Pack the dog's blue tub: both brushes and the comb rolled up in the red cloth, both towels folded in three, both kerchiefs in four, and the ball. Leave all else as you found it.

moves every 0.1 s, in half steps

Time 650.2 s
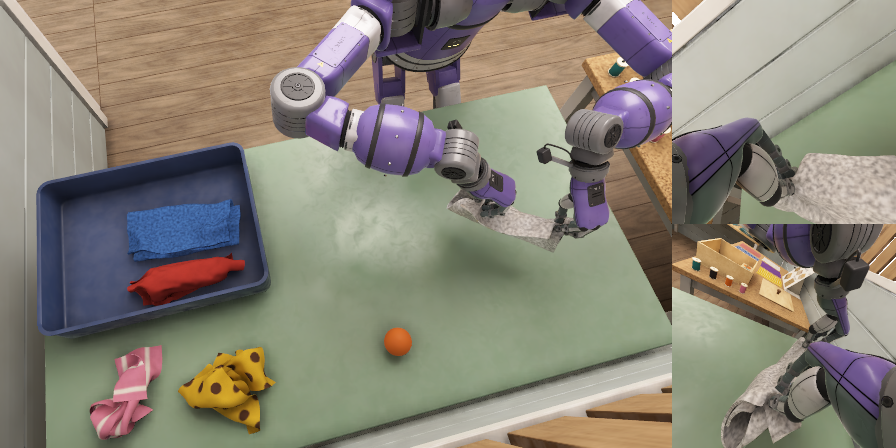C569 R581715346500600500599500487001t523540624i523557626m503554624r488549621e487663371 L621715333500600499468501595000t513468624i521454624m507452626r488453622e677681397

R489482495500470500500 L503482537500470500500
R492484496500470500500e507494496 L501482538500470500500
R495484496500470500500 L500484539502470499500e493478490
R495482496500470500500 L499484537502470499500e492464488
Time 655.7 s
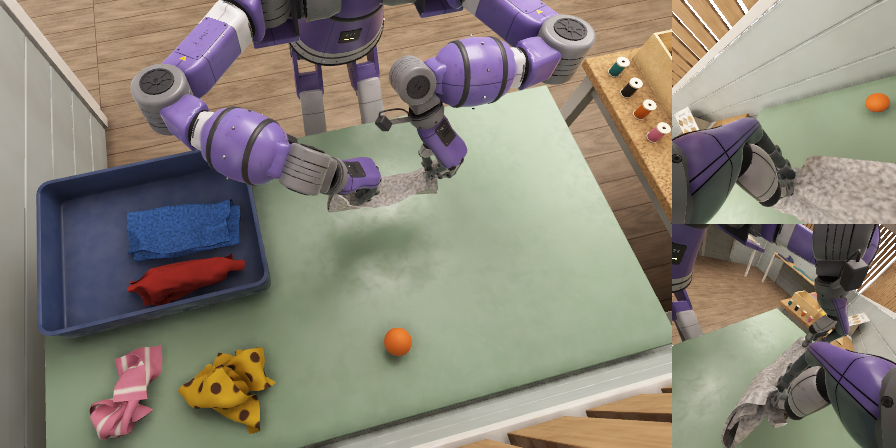C569 R511706350500600500591500541000t523543623i523558627m504549623r488548621e428663374 L553706359500600499423500564000t511468624i521455624m508451626r488453622e605661398

B487461499
B486460499
B486460499
B486460499
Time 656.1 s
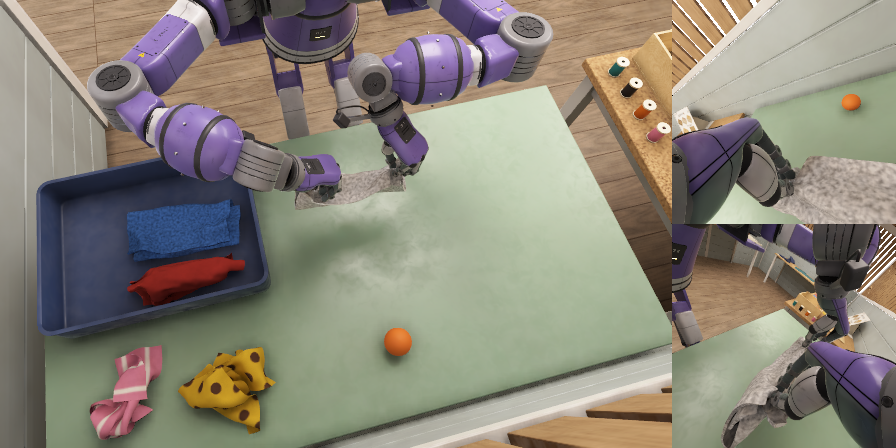C569 R493706352500600500591500541000t523543623i523558627m504549623r488548621e409663376 L534706361500600499423500564000t511468624i521455624m508451626r488453622e586661399

B486459499
B487460499
B487460499
B487461499
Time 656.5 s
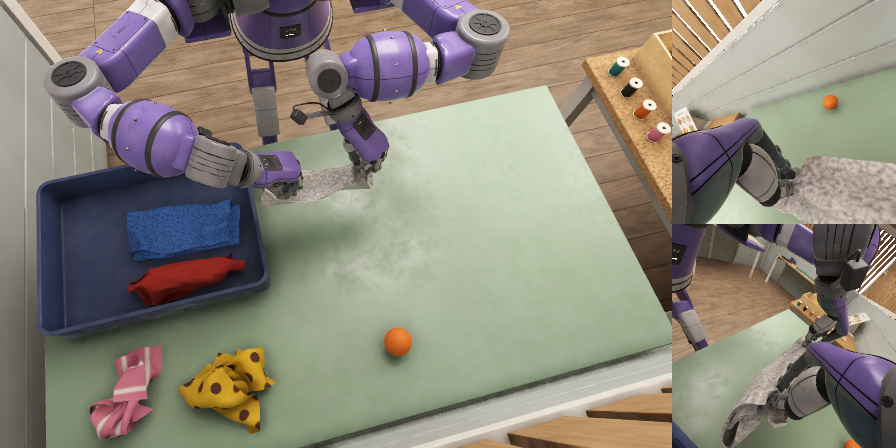C569 R476706354500600500591500541000t523543623i523558627m504549623r488548621e391663378 L518706362500600499423500564000t511468624i521455624m508451626r488453622e568661401

B486461499
B487462499
B487463499
B488464499
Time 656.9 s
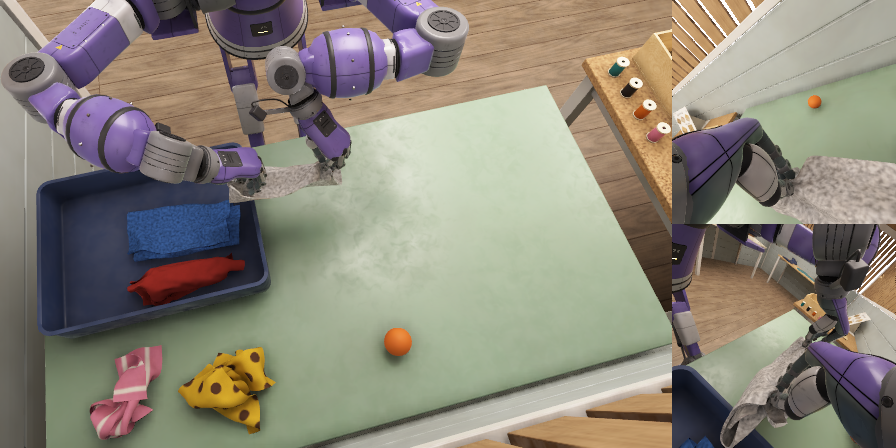C569 R456706356500600500591500540000t523543623i523558627m504549623r488548621e373663380 L497706365500600499424500565000t511468624i521455624m508451626r488453622e550661403

B488465499
B488465499
B489466499
B489468499
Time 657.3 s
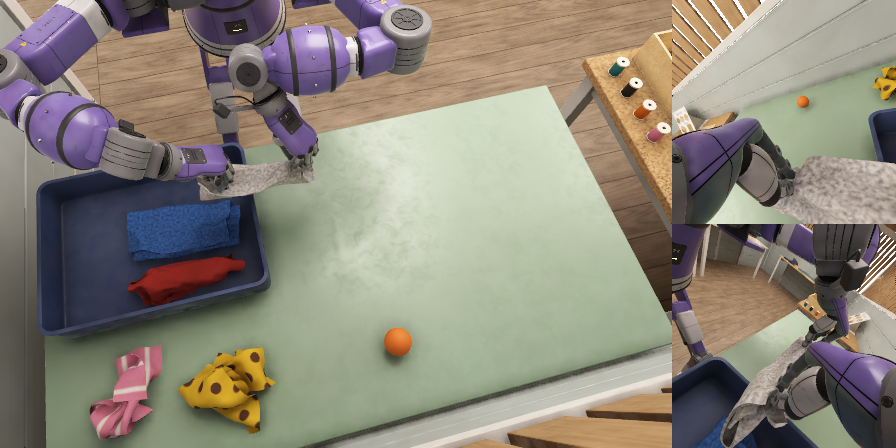C569 R440706358500600500592500540000t523543623i523558627m504549623r488548621e357663382 L481706366500600499424500565000t511468624i521455624m508451626r488453622e534661404

B490471499
B491472499
B491474499
B491475500
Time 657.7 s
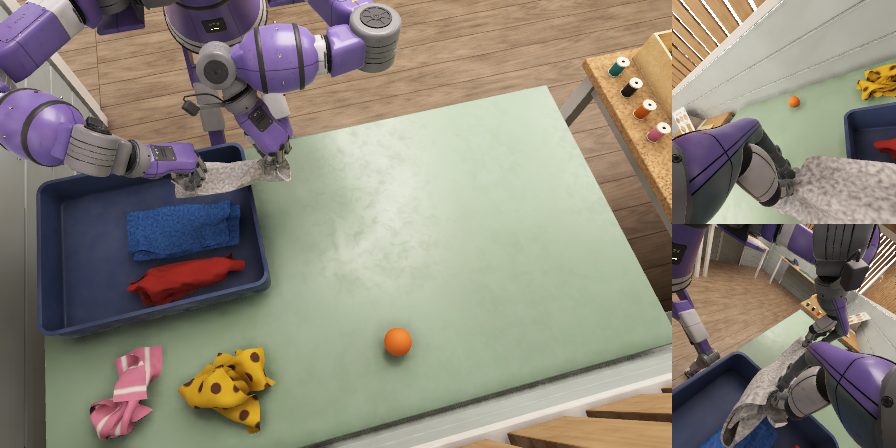C569 R427706359500600500592500540000t523543623i523558627m504549623r488548621e343663384 L468706368500600500424500565000t512468624i521455624m508451626r488453622e521661406

B492476500
B493478499
B493480499
B494483500
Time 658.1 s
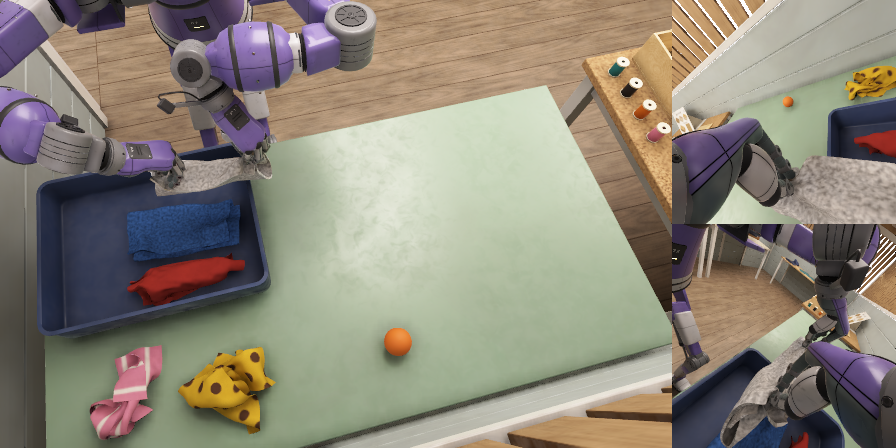C569 R416706360500600500592500540000t523543623i523558627m504549623r488548621e333663386 L457706369500600500424500565000t512468624i521455624m508451626r488453622e510661407

B495485500
B496486499
B496488499
B497491500
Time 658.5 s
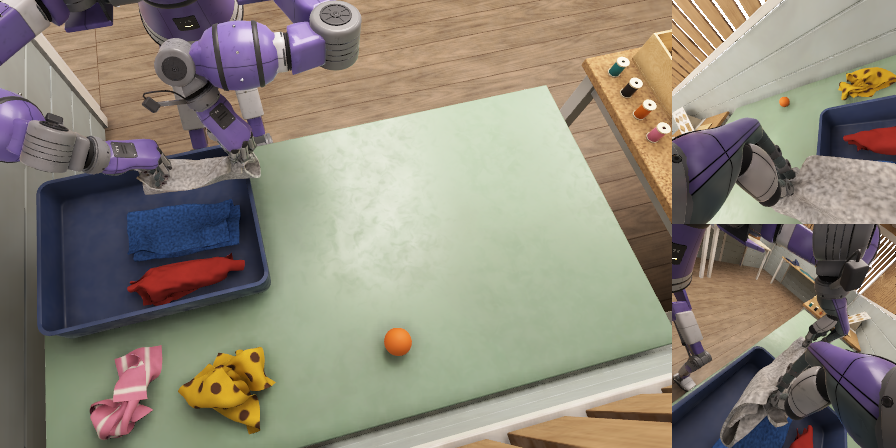C569 R410706361500600500592500540000t523543623i523558627m504549623r488548621e326663387 L452706369500600499424500565000t512468624i521455624m508451626r488453622e504661407

B497493500
B498495500
hold
hold
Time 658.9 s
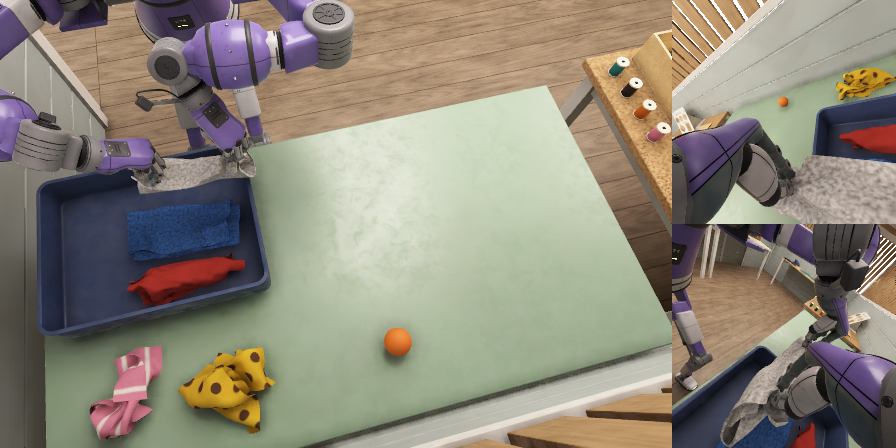C569 R407706362500600500592500540000t523543623i523558627m504549623r488548621e324663387 L449706370500600499424500565000t512468624i521455624m508451626r488453622e501661408

hold
hold
hold
hold
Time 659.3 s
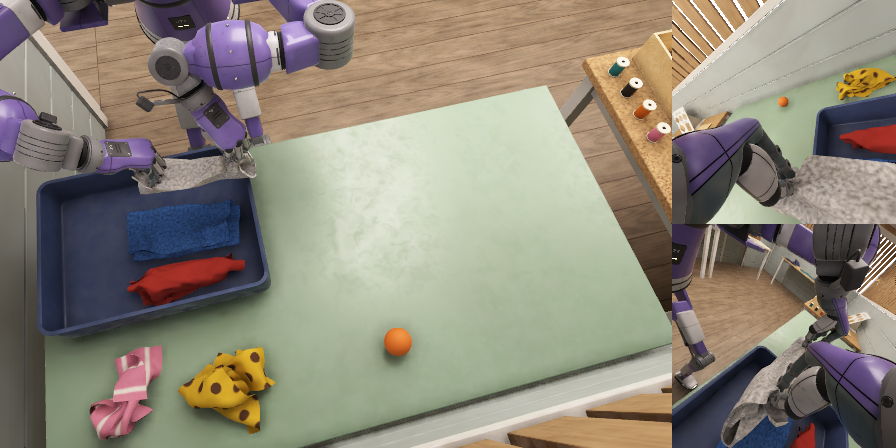C569 R407706362500600500592500540000t523543623i523558627m504549623r488548621e324663387 L449706370500600499424500565000t512468624i521455624m508451626r488453622e502661408

hold
hold
hold
R496502501 L496502501
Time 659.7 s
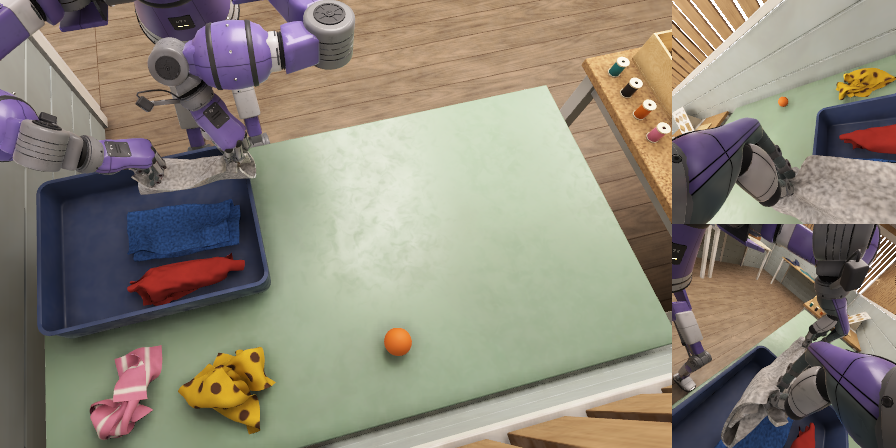C569 R407706362500600500592500540000t523543623i523558627m504549623r488548621e324663387 L449706370500600499424500565000t512468624i521455624m508451626r488453622e502661408

R477512498 L476512500e481486489
R454524497500498500500 L454524497500498500500e459470479
R443532495500496500500 L443530498e447466475
R443534495 L444532499500496500500e443470476
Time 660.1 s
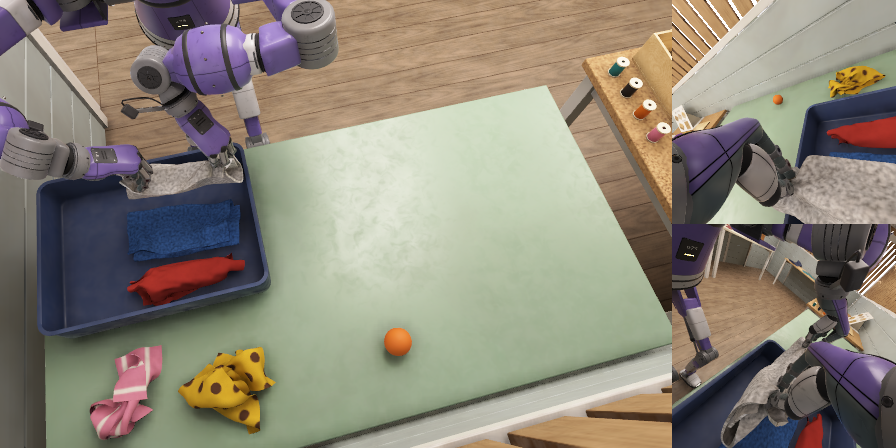C569 R398711361500600500591500541000t523543623i523558627m504549623r488548621e319665390 L439711369500600499424501564000t511468624i521455624m508451626r488453622e494656404

R449536496500498500500 L450534498e441470480
R452542496 L453540498500498500500e445488479
R461544495500498500500e486508512 L462544497e457514483
R472548495e490518509 L472548497e467528484
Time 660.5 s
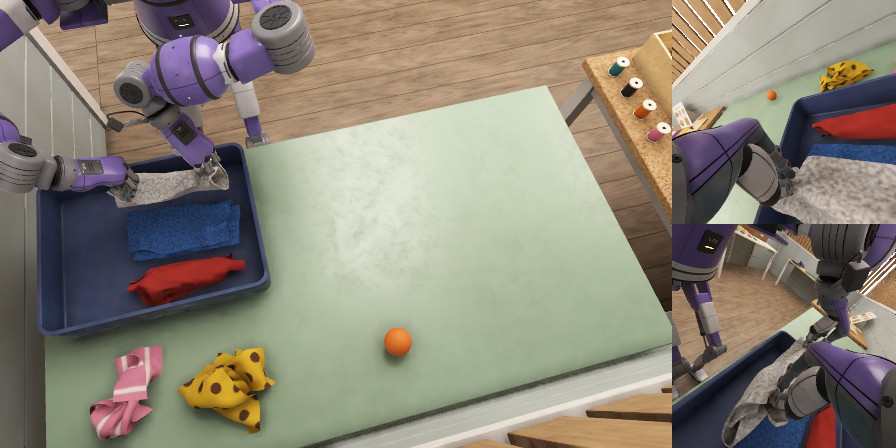C569 R388720360501600500591499542000t523543623i523558627m504549623r488548621e313668395 L429720369501600500423501563000t511468624i521455624m508451626r488453622e482654399

R486544497 L484544498e482524491
R493542500 L494540499
R498538497 L498538497
R499538496 L498538497
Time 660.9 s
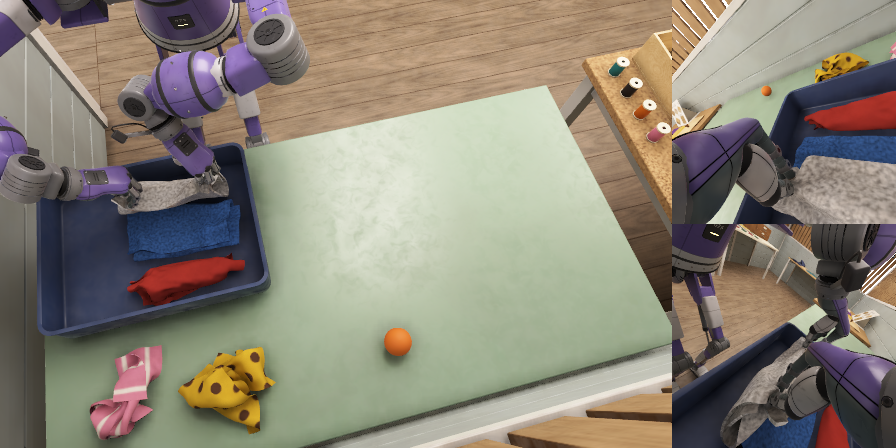C569 R387730359501600500591499542000t523543623i523558627m504549623r488548621e313672395 L428730368500600500423500563000t511468624i521455624m508452626r488453622e479660398

R500532493 L500532493
R502528492 L503528491
R504526485 L505526487
R505522482 L505524482
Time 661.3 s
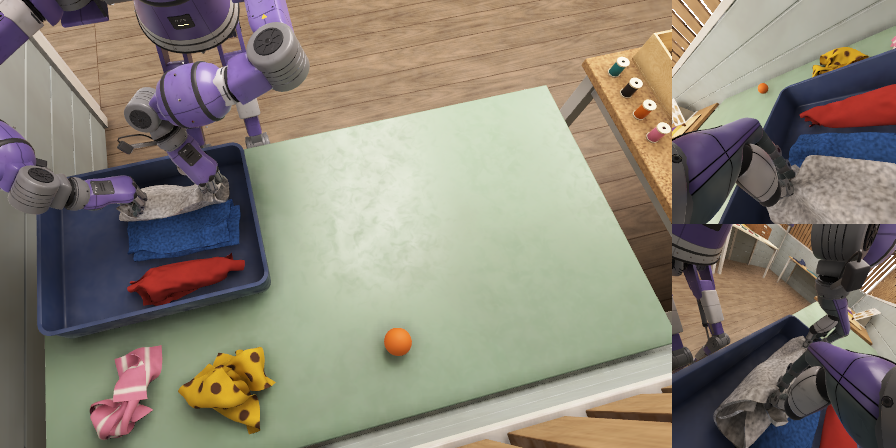C569 R387736357501600500591499542000t523543623i523558627m504549623r488548621e315675394 L429736366500600500423500563000t511468624i521455624m508452626r488453622e478664397

R505518479 L505520479
R506518477 L506518477
R506518477 L506516477
R504518478 L504516478
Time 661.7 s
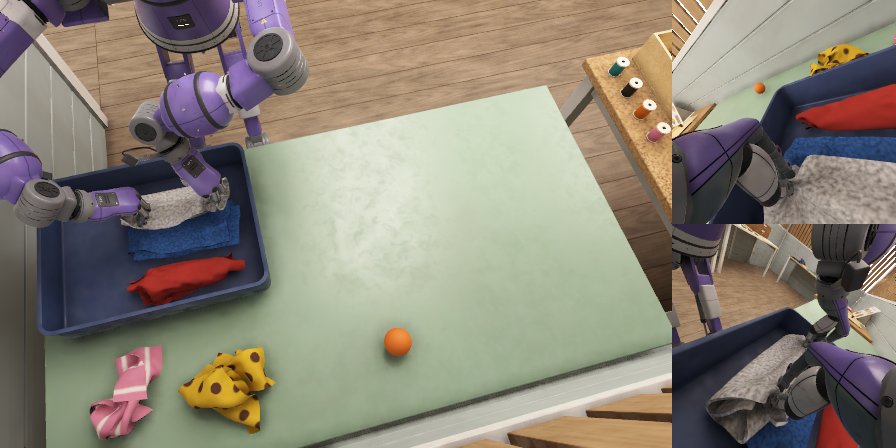C569 R388740352501600501591499542000t523543623i523558627m504549623r488548621e319677391 L430740361500600500422500563000t511468624i521455624m508452626r488453622e478667397

R504516478498500501500 L504516478
R505516479 L505516479
R505514479 L507514481
R505514479 L505514479
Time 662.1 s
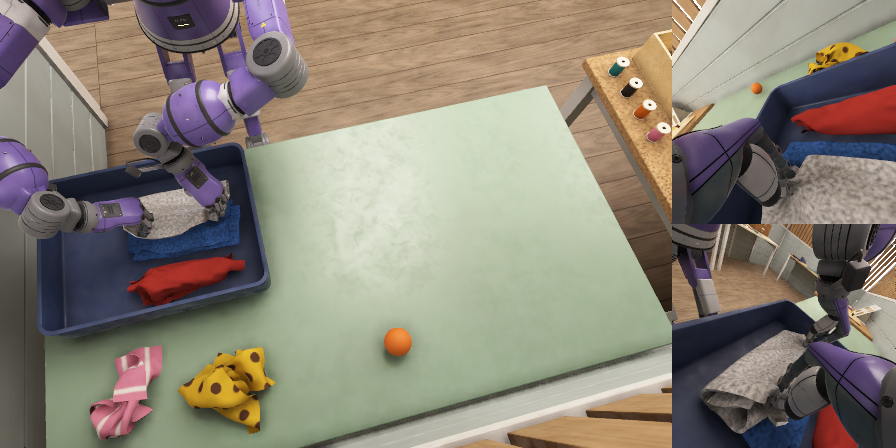C569 R389743347500600500591500542000t523543623i523558627m504549623r488548621e323679389 L431743356500600500423500563000t511468624i521455624m508452626r488453622e477669397

R505514479 L505514479
R505514479 L505514479
R505512479e520502487 L504512478
R505512479e522500485 L504512478
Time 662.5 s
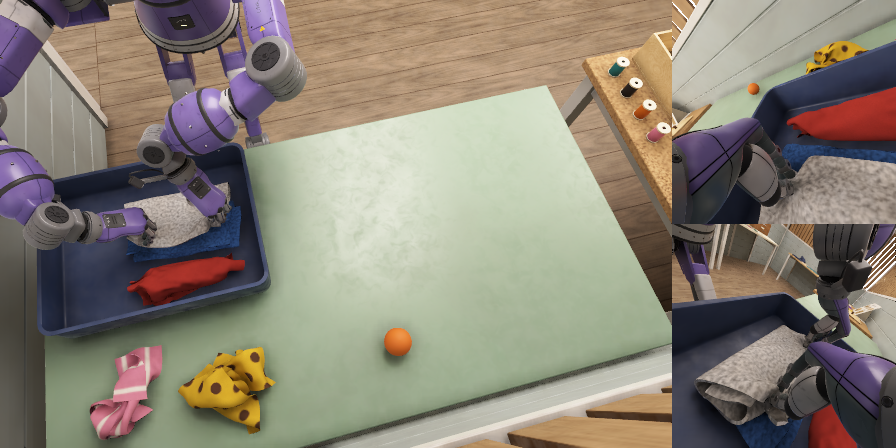C569 R391746343500600500591500542000t523543623i523558627m504549623r488548621e327681386 L432746352500600500423500563000t511468624i521455624m508452626r488453622e476671397

R506510477 L506510477
R504508478 L507508478
R503506486 L504506488
L499502496
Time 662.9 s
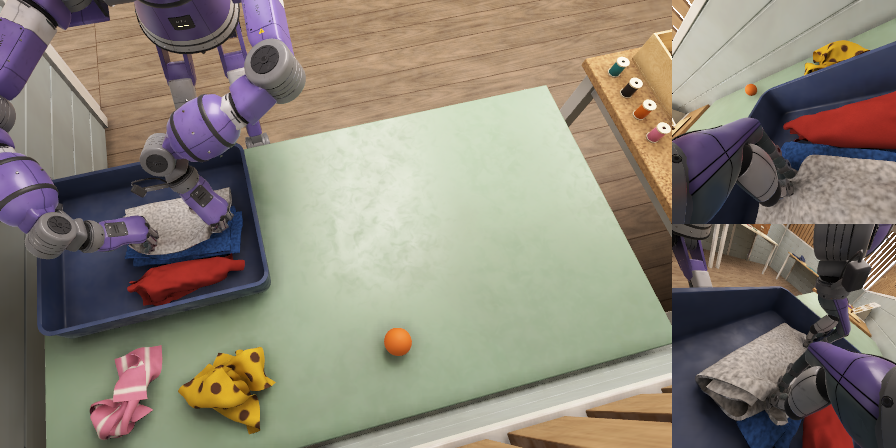C569 R392748339500600500591500542000t523543623i523558627m504549623r488548621e331682384 L433748348500600500423500563000t511468624i521455624m508452626r488453622e476673397

hold
hold
hold
R499502498t496525488 L502500499t507470488
Rt494514493i497486494m500503500r499507501 Lt506480493i499505497m497502497r499493501
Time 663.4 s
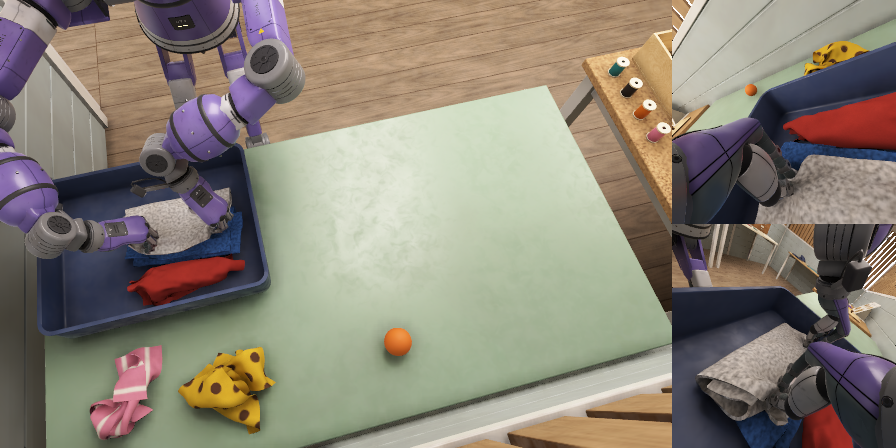C569 R391748339500600500591500542000t523543623i523558627m504549623r488548621e332682384 L433748348500600500423500563000t511468624i521455624m508452626r488453622e476673397

R496500498t493493500i498503498m500516502r499515501 L502500499t504499499i500485502m497488500r499483501
R496500498t492478501i498515499m500523502r499526501 L503502498t504512501i500474502m498475501r499475500
R496500498t493475502i499516499m500521502r501518500 Lt503516501i500477500m499479499r501482500
Rt496481501i500514500r501510499 L502500499t501515501i500483499m499485499r501490499
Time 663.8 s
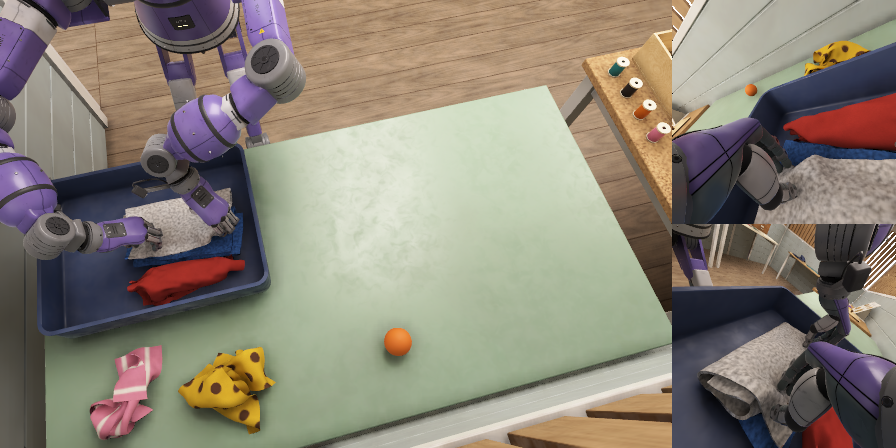C569 R391748339500600500591500542031t516525624i521571626m504571625r487571622e331682384 L433748348500600499423501563030t515476624i521432626m505430626r487430623e476673397

R497500499t499493500i500505499r500505499 L502500499t500506500i500493499r501495499
R496500498 L502500499i500497500
R496502498i500499500r500502500 L502500499
R497502499 L502500499t500499500
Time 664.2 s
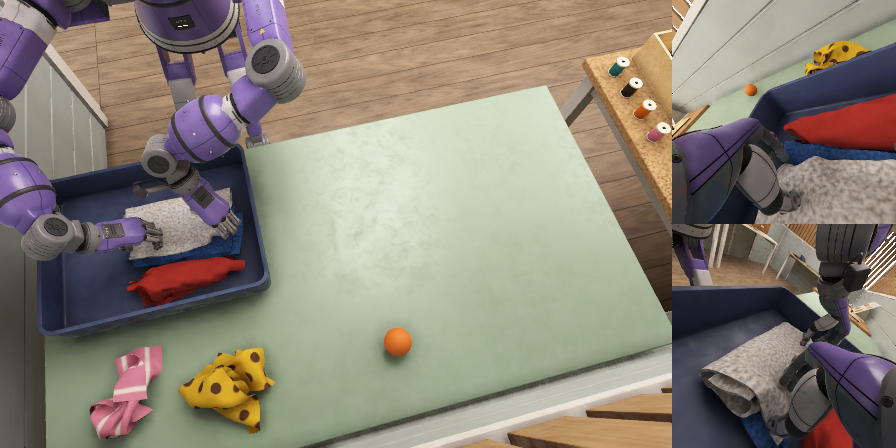C569 R390748338500600500591500542042t515518624i521576625m504575625r487575622e331682384 L434748348500600499423501563043t515482624i521425625m504424625r488425622e476673397

R497500499 L503500498
R496500498
L502500499
R496500498 L502502499
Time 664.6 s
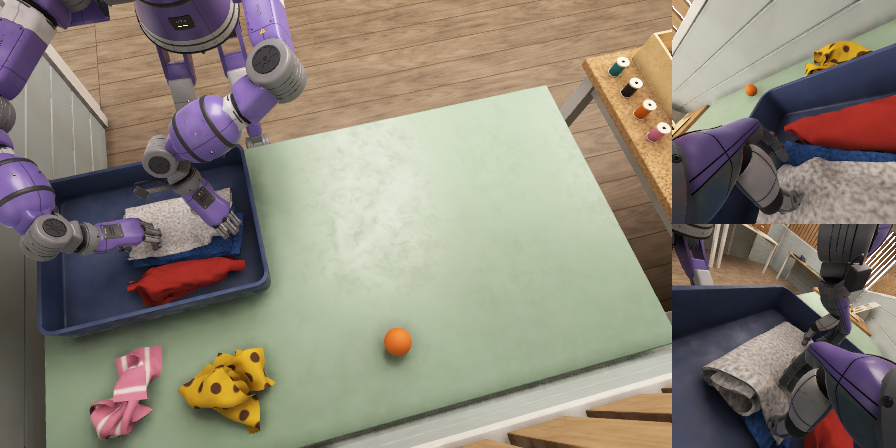C569 R389748338500600500591500542042t515518624i521575625m504575625r488576622e331682384 L434748347500600499423500563042t515481624i521425625m504424625r488425622e476673397

hold
R496500498 L503500501
hold
L502500499
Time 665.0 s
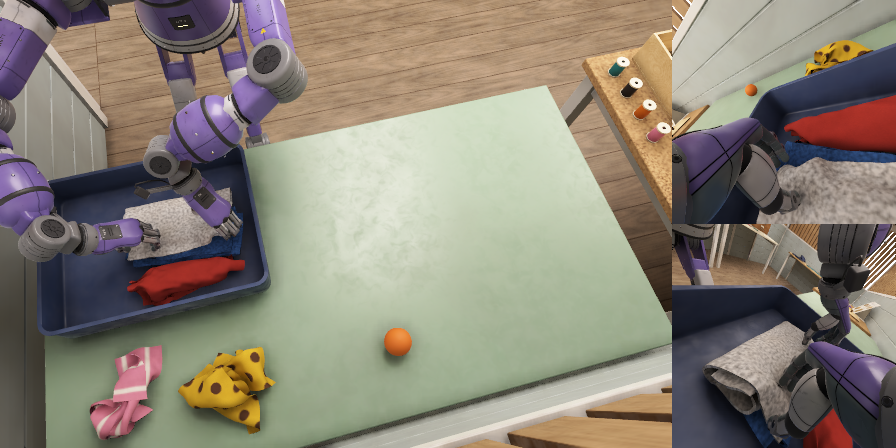C569 R389748338500600500591500542042t515518624i521575625m504575625r488576622e331682384 L435748347500600499423501563042t515482624i521425625m504424625r488425622e477673397

hold
hold
R499488498 L500486500
R497474499 L502472499
R497466499 L502468499
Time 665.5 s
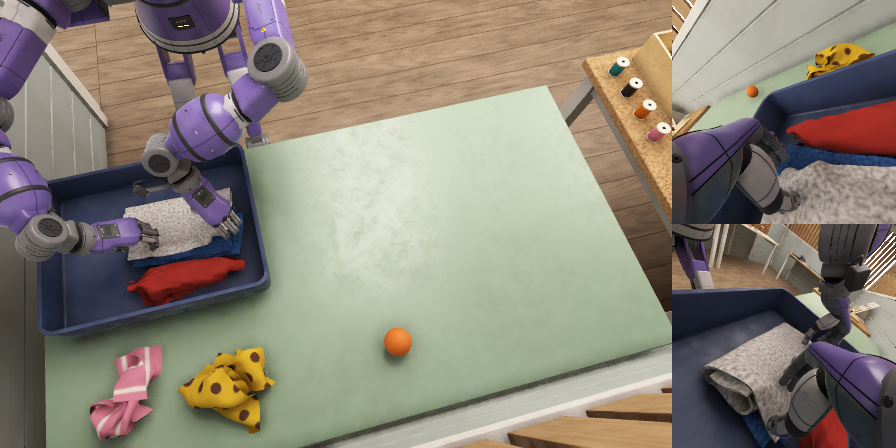C569 R388745337500600500591500542042t515518624i521575625m504575625r488576622e331681384 L435745347500600499423501563042t515481624i521425625m504424625r488425622e478671397

R496466501 L503466501
R496458498500504500500 L503458501e506470501
R496450498502510499500 L503450501500504500500
R494448499502520499500 L503448501500510500500
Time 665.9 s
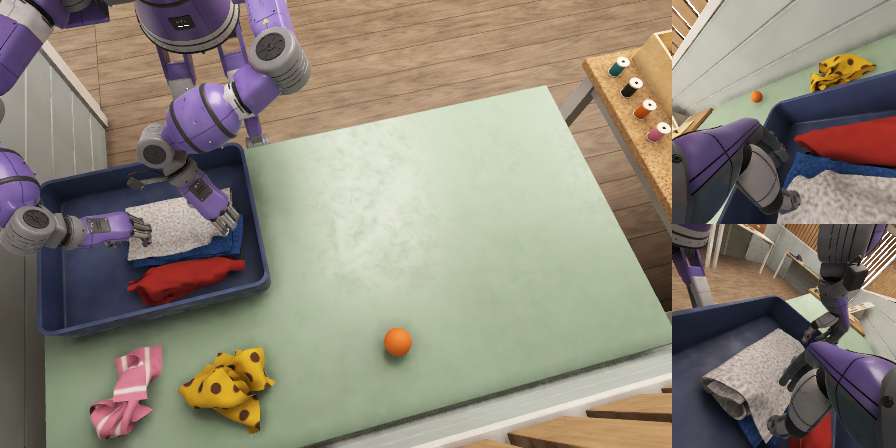C569 R387736337500600500592500539042t515518624i521575625m504575625r488576622e328677385 L435736347500600499423501564042t515481624i521425625m504424625r488425622e479666397

R496452501500528500500e468470514 L504454502500514500500
R497464499500532500500 L504464502500516500500
R499472498500534500500 L503470501500516500500
R499478498500532500500 L500478500500514500500
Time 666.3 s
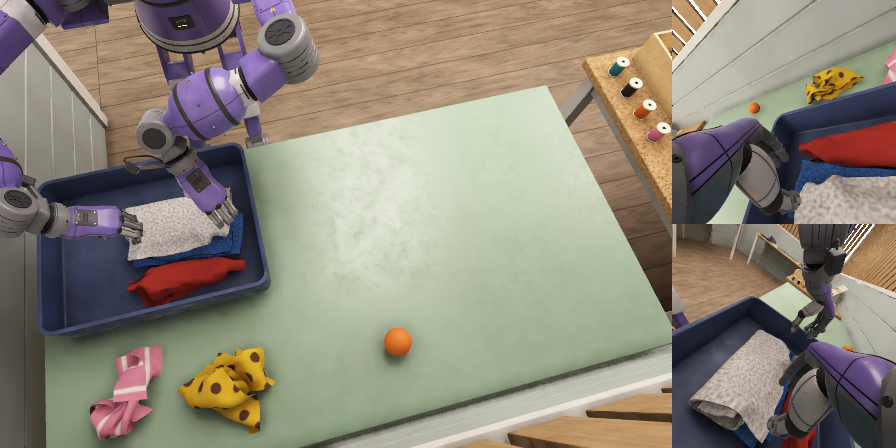C569 R387728337500600500599500517042t515518624i521575625m504575625r488576622e321672389 L436728347500600499431501572042t515481624i521425625m504424625r488425622e484660399

R499478498500532500500 L503480501500514500500
R497482499502534499500 L503482501502516499500
R498484501502534499500 L501484502503516501500
R499486498500532500500 L501486502501514502500
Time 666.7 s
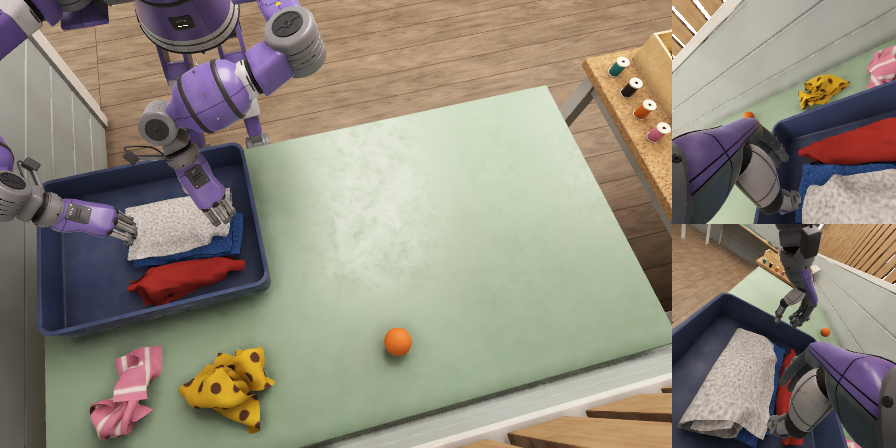C569 R386724337500600501600500491042t515518624i521575625m504575625r488576622e316670392 L436723348500600500440500580042t515481624i521425625m504424625r488425622e487658401

R499488498500532500500e481482515 L503486501500514500500
R500488500500532500500 L501488502500514500500e516486509
R500488500500534500500 L501490502500514500500e513484508
R500490500500534500500 L500490500500516500500
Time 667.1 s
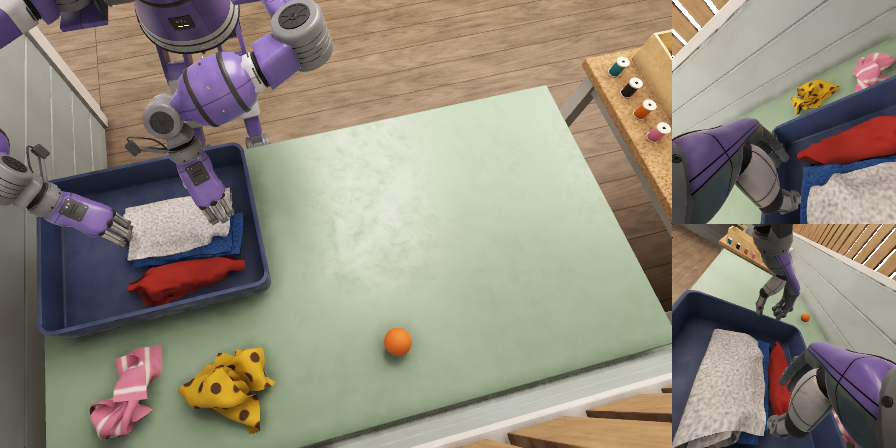C569 R386721337500600500594500467042t515518624i521575625m504575625r488576622e312666395 L437721348500600500449500586042t515481624i521425625m504424625r488425622e490655402

R499490498500534500500 L502492499500516500500
R500492500500532500500 L501492502500516500500
R500492500500532500500 L501492502500514500500
R500492500500534500500 L501492502500514500500
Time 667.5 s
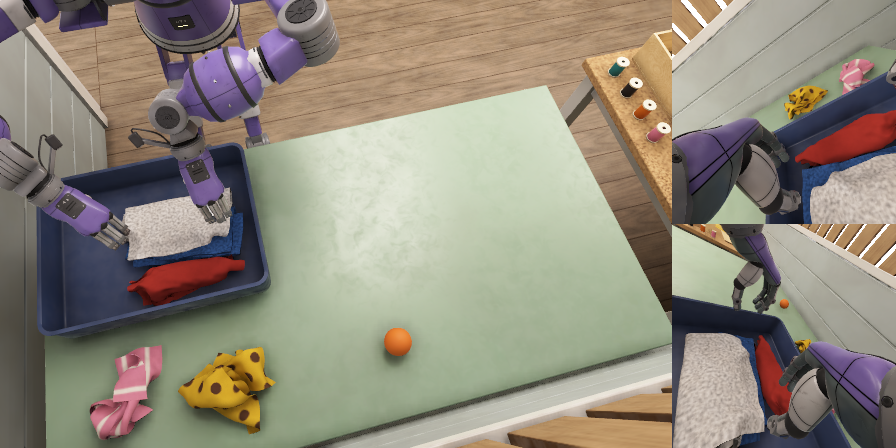C569 R386719337500600500583500445042t515518624i521575625m504575625r488576622e310664398 L437719348500600500459500591042t515481624i521425625m504424625r488425622e493654404

R500492500500534500500 L501492502500516500500
R500494500500534500500 L501494502500516500500
R500494500500534500500 L501494502500516500500
R500496500500532500500 L501494502501516502500
